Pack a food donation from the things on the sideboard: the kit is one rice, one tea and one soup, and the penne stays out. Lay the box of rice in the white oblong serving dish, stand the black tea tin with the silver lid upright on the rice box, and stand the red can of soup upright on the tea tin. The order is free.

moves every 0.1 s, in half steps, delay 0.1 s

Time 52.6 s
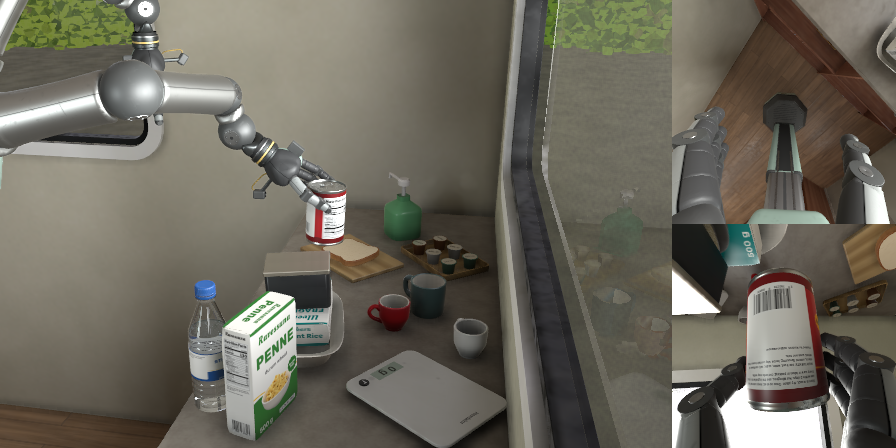C522 R487622598578563496504502600076t500454645i523547647m500548646r477544647e408551530 L388590658499600500541500409126t500576645i523426647m500426647r477426647e316502690

R451464405501500496500
R455472403502502494500
R459484412502502494500
R464498425500502493500
R473514447
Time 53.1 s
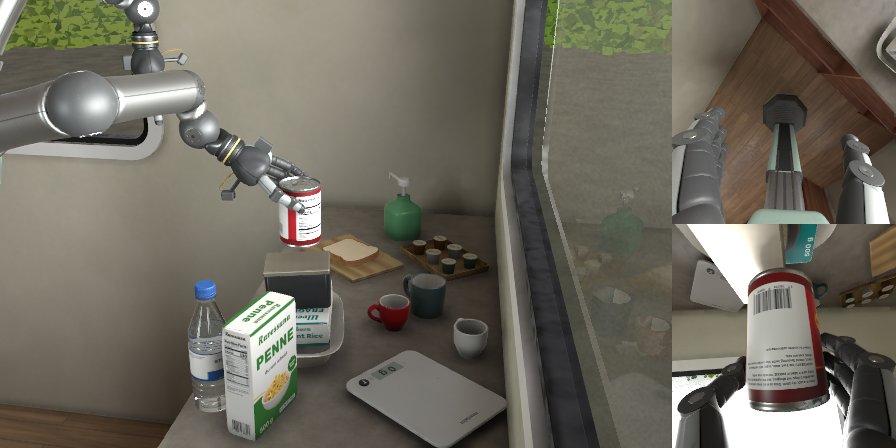C522 R475616571582558497504500600076t500454645i523547647m500548646r477544647e396555504 L388590657499600500541501409126t500576645i523426647m500426647r477426647e316503690

R485528476
R494528495e500508497
hold
R496498505
hold
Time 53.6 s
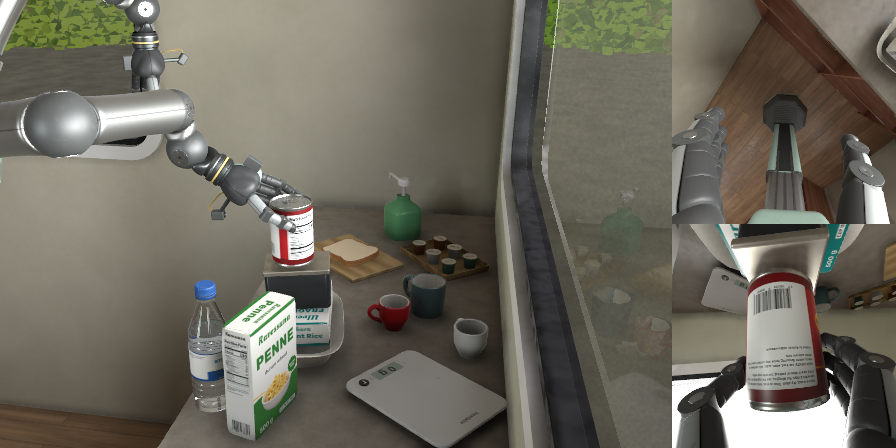C522 R474621568582557496505500600076t500454645i523547647m500548646r477544647e395558501 L389590658499600500541500409126t500576645i523426647m500426647r477426647e316503690

hold
hold
hold
hold
hold
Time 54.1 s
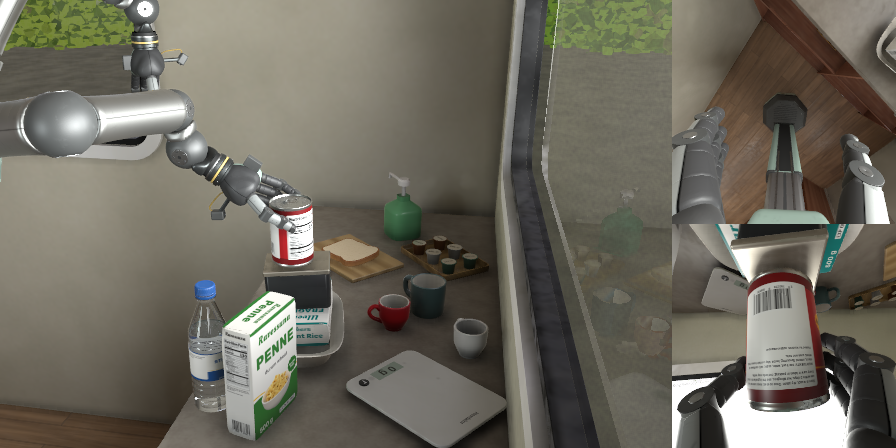C522 R473621567582557496505500600076t500454645i523547647m500548646r477544647e395558501 L388590658499600500541501409126t500576645i523426647m500426647r477426647e316503690

R496494505
R500496507
R501498506
R499502504
R498504503
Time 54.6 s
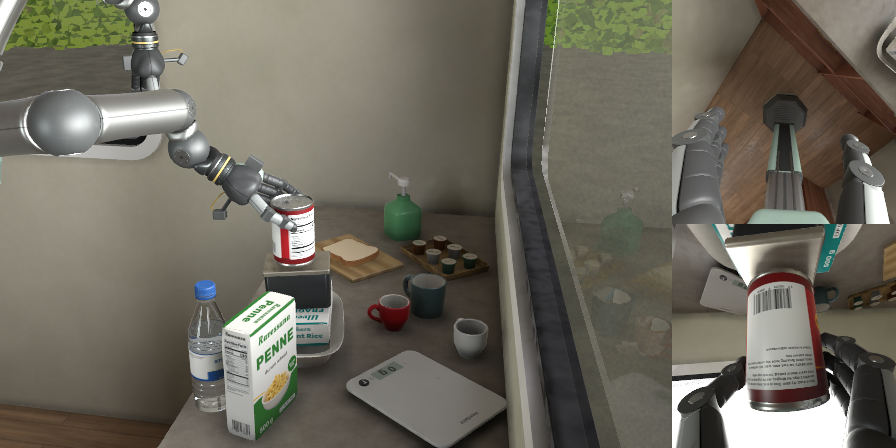C522 R474622569582557496505500600076t500454645i523547647m500548646r477544647e395558502 L388590658499600500541501409126t500576645i523426647m500426647r477426647e316503690

R498506503
R496504502
R494494501
hold
hold
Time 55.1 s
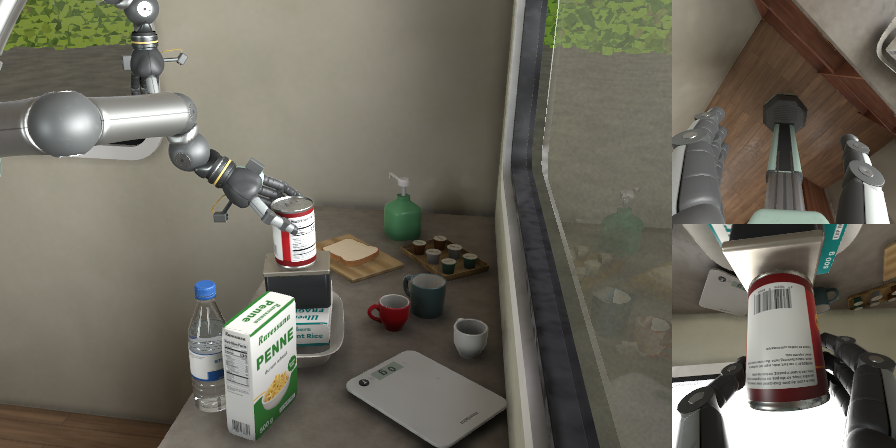C522 R474623569582557496505500600076t500454645i523547647m500547646r477544647e395558502 L388590658499600500541500409126t500576645i523426647m500426647r477426647e316503690

R498496503
hold
hold
Rt500521497i500489499m500489500r500488499
Rt500509500i500495500m500495500r500495500
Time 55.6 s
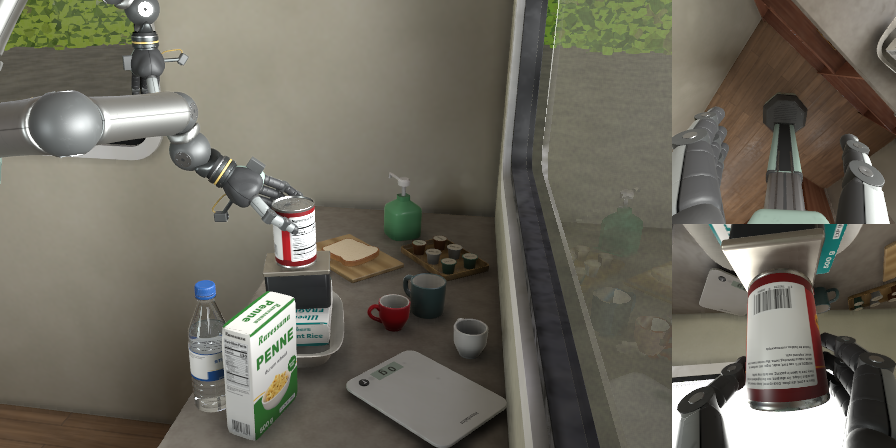C522 R474623569582557496505500600076t500454645i523547647m500548646r477544647e396558502 L388590658499600500541501409126t500576645i523426647m500426647r477426647e316503690

Rt500499500i500501500m500501500r500501500
hold
Ri500501500m500501500r500501500
Rt500501500i500501500m500501500r500501500
Rt500499500i500502500m500502500r500503500
R494496501t500493500i500506500m500506500r500507500
R486478502t500489500i500509500m500508500r500510500
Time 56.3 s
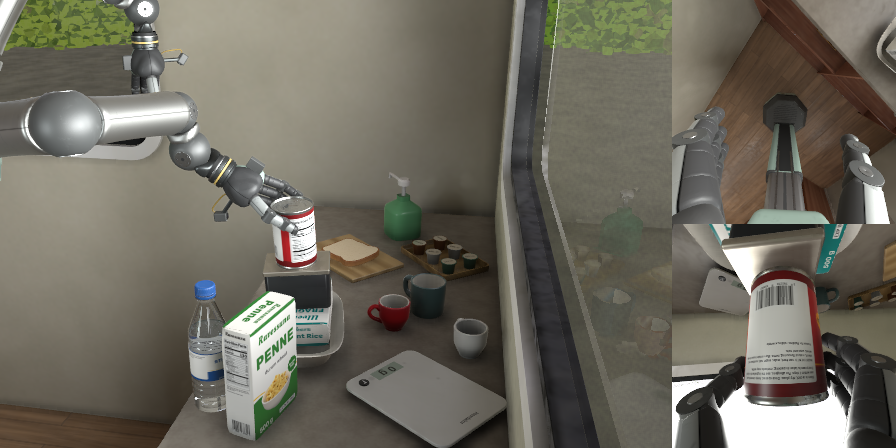C522 R474622569582557496505500600081t500451645i523550647m500550646r477546647e396558502 L388590658499600500541501409126t500576645i523426647m500426647r477426647e316503690

R473458502t500487500i500510500m500510500r500512500
R463436502t500488500i500511500m500511500r500512500
R455424503t500489500i500511500m500511500r500511500e491458506
R451418505i500507500m500507500e482434507
R449420504i500502500m500502500e476422512
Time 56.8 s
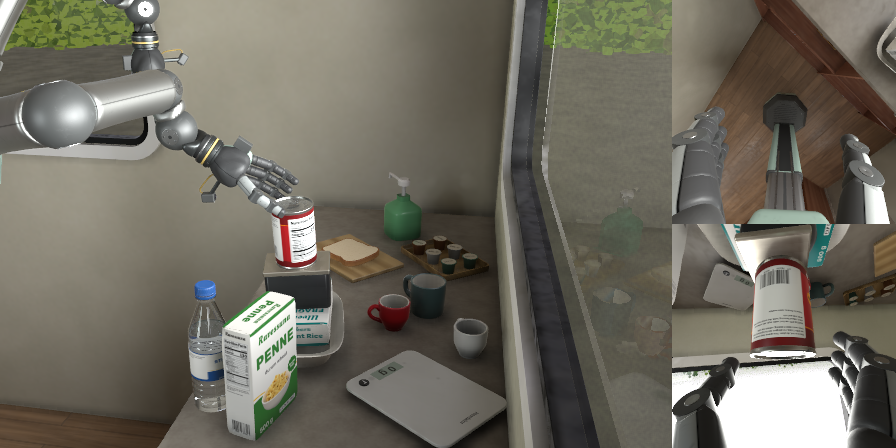C522 R467608569582557497504500600114t500435645i523567647m500566647r477564647e392549502 L388590658499600500541501409126t500576645i523426647m500426647r477426647e316503690

R454428505i500498500e472422511
R459438504500500500500r500501500e470434510
R466452502e476456505
R474462501
R486478502
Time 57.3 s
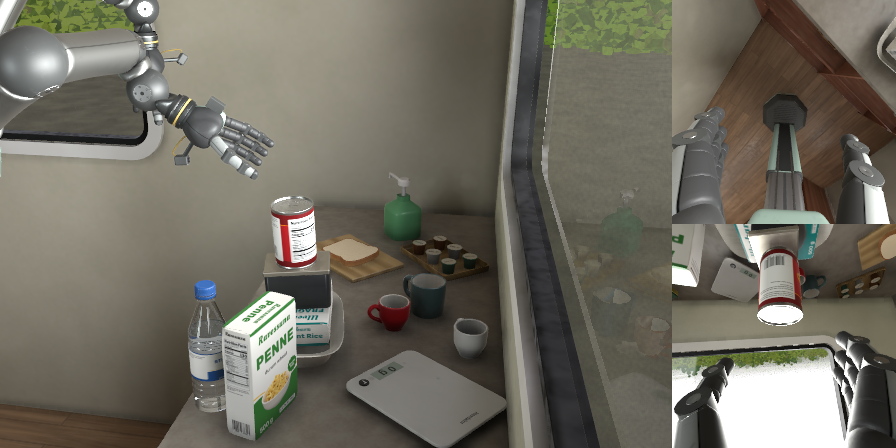C522 R456592570582557496504500600117t500432645i523566647m500567647r477566647e385535502 L388590658499600500541500409126t500576645i523426647m500426647r477426647e317503690

R494492501
hold
hold
hold
hold
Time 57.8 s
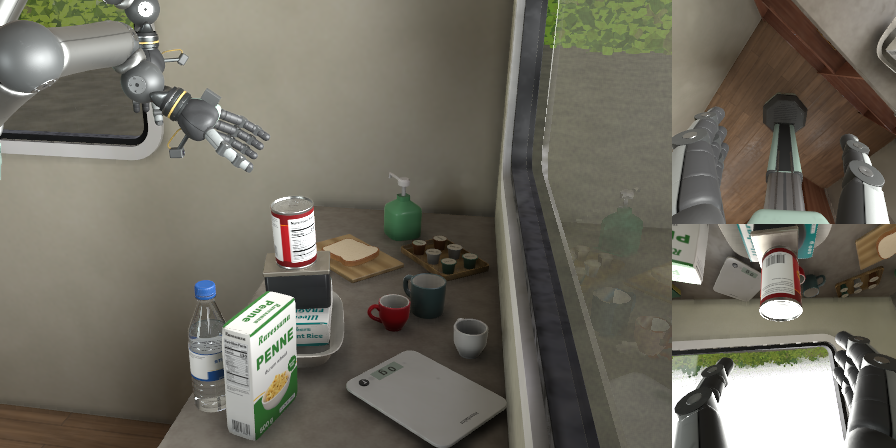C522 R456590570582557496504500600117t500431645i523566647m500567647r477566647e385534502 L388590658499600500541501409126t500576645i523426647m500426647r477426647e317503690

hold
hold
hold
hold
hold
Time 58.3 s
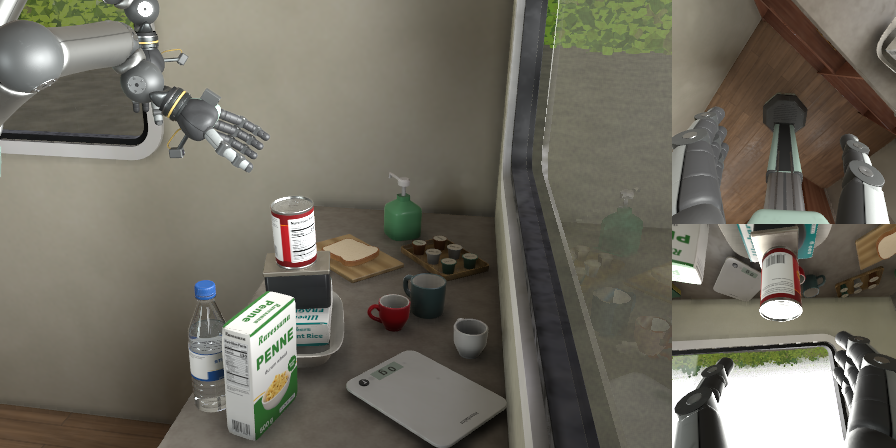C522 R456590570582557496504500600117t500431645i523566647m500567647r477566647e385534502 L388590658499600500541500409126t500576645i523426647m500426647r477426647e317503690

hold
hold
hold
hold
hold
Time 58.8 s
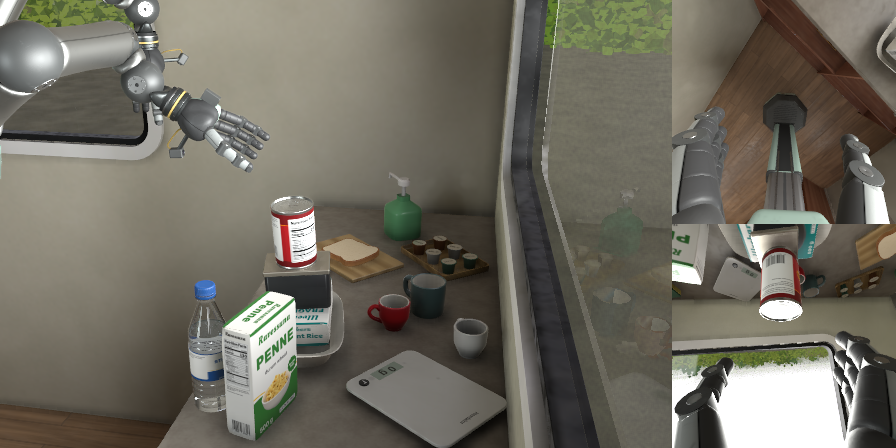C522 R456590570582557496504500600117t500431645i523566647m500567647r477566647e385534502 L388590658499600500541500409126t500576645i523426647m500426647r477426647e317503690

done
